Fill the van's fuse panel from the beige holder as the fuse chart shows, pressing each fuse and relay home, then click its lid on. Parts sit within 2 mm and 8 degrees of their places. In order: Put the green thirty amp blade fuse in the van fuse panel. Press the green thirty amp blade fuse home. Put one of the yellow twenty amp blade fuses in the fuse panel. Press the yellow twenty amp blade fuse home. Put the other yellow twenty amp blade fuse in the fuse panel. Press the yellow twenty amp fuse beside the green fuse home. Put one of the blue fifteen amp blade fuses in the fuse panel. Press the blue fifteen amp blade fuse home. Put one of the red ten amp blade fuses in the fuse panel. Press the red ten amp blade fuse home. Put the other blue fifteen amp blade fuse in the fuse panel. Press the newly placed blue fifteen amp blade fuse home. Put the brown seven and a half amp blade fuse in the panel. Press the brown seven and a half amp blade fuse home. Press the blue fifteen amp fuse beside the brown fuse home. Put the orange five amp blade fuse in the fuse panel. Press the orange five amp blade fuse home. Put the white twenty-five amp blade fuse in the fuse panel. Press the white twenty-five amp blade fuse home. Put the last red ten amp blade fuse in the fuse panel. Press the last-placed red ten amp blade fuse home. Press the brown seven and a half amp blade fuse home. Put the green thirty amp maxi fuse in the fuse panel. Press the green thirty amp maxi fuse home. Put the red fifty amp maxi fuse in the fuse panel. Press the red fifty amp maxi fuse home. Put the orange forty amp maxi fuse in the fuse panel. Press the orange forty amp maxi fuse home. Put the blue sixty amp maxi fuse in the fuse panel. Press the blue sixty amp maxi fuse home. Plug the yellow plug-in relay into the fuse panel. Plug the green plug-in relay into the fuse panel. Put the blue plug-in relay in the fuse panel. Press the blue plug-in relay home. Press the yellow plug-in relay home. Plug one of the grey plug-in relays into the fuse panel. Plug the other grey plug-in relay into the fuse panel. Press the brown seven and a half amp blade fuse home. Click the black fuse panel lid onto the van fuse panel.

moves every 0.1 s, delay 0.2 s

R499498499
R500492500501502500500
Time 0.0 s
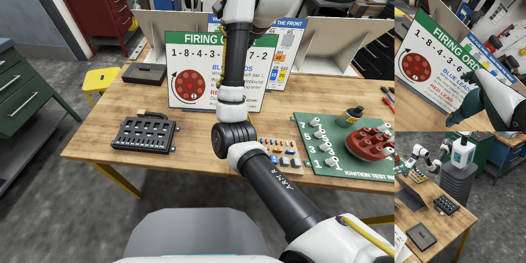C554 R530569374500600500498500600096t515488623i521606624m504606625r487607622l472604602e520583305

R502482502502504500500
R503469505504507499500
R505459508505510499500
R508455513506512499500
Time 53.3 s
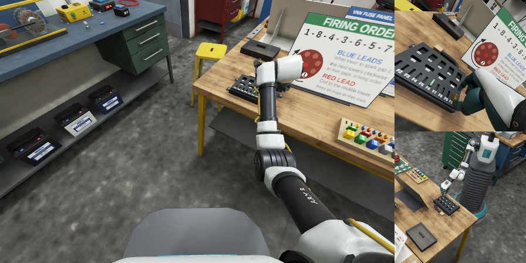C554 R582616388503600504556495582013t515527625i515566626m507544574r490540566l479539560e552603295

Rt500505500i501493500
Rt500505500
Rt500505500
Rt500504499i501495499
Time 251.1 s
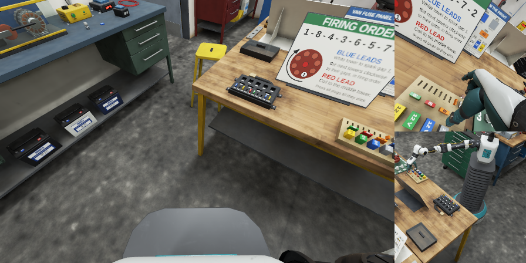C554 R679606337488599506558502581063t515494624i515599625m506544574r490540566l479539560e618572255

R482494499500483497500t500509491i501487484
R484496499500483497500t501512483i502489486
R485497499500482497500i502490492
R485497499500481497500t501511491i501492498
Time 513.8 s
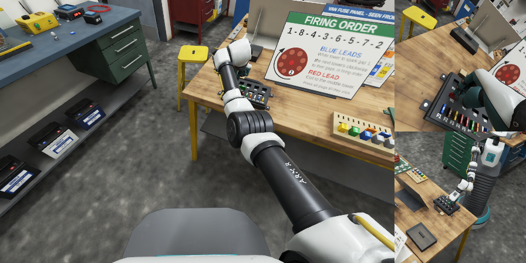C554 R543615411501600500544499590000t515543624i524551625m506549624r490541557l478541551e530578309

R497502498
R497504498
R497506498
R498508498
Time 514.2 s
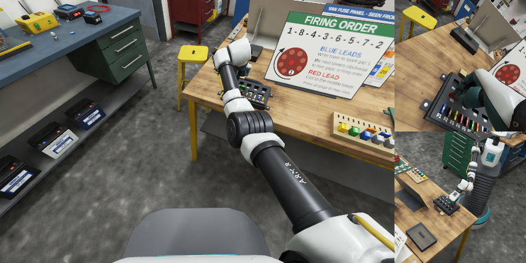C554 R543615411501600500543499590000t515543624i524551625m506549624r490543556l478542551e530578309

R498510498
R498510498
hold
hold
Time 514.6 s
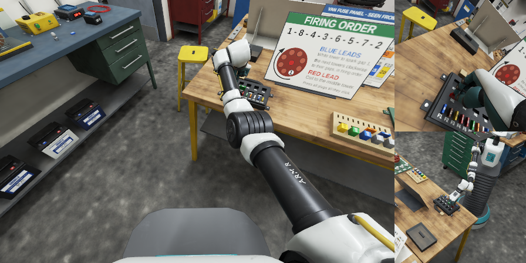C554 R543616412501600502543498590000t515543624i524550625m506548623r490543556l478542551e530578310

R498499497
R499487497
R505471495t500505498i499499500m500501500r500499502l500500501
R514459490t500494500i501506500m500508500r500499504l501497503
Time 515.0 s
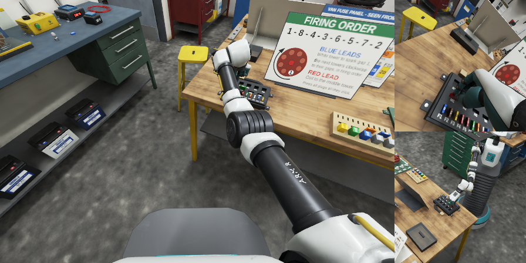C554 R542615411501600500543499590000t515543624i524551625m506549624r490543556l478542551e529578310

R530466481t500487501i500511501m500513501r500497507l501498507
R542480476i500511500m500512501r500498507
R550491474r500499505l500500504
R550494474l500500502
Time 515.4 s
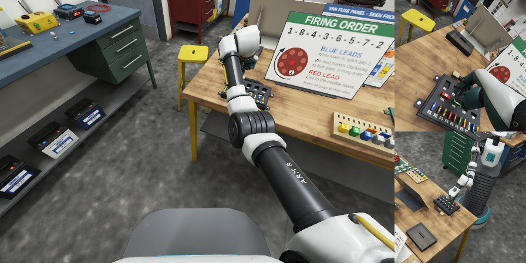C554 R551603406501600501543499590008t515535624i524559625m506559625r490540562l479539556e535583308

R550496473r500500502
R549497473500501500500l500500501
R549498473
R550499472
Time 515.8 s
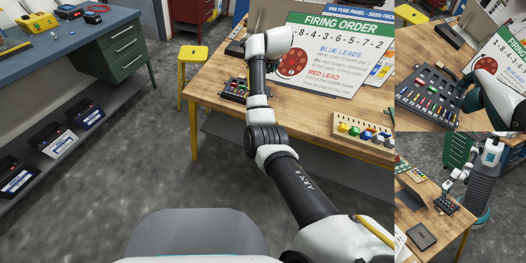C554 R569602398501600501543499590018t515531625i524563625m506563625r490540565l479539559e544589305

R550499472
R550500473499501500500
R550500473
R549500473500501500500
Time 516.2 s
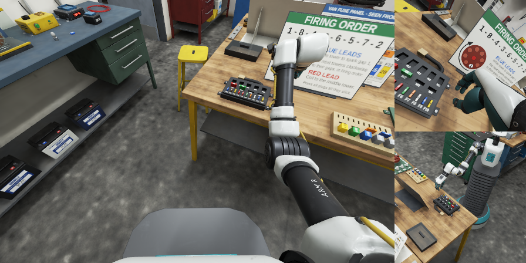C554 R591602386501600501544499590018t516530625i524563625m506563625r490540566l478539560e564596297

R549501472
R550501472
R549501473500501500500
R549500472
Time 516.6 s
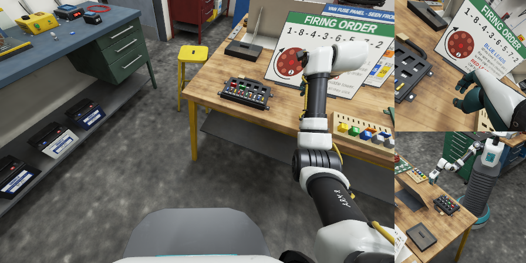C554 R609603377501600500545500589018t515530625i524563625m506564625r490540566l478539560e578597290

R549501472
R549501472
R549501472500501500500
R549500472
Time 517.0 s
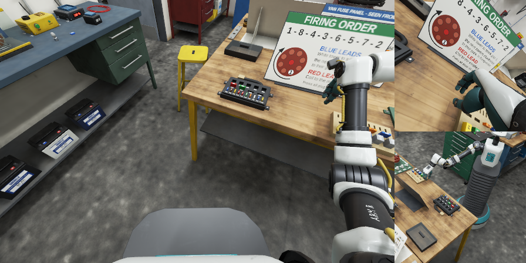C554 R629604366501600500546500589018t515530625i524563625m506563625r490540566l478539560e595594277

R548501472
R547502472
R545502473
R540502475
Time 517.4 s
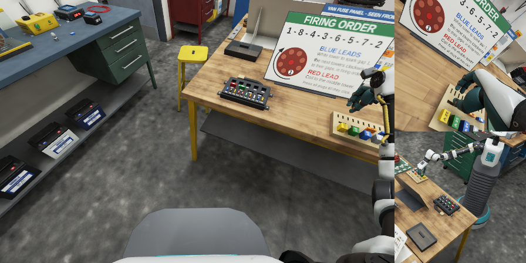C554 R652606354500600500547500589018t515530625i524563625m506564625r490540566l478539560e611584262

R533503478
R526504482
R517507488
R509508493
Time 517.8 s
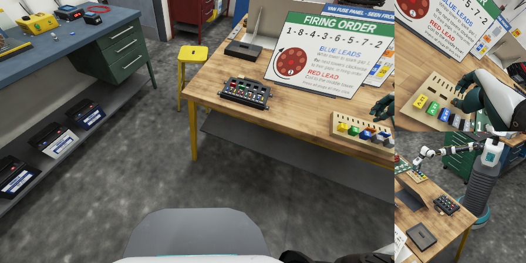C554 R667607345500600500547500588018t515530625i524563625m506564625r490540566l478539560e616577256

R503505496
hold
R498498498500501500500
hold
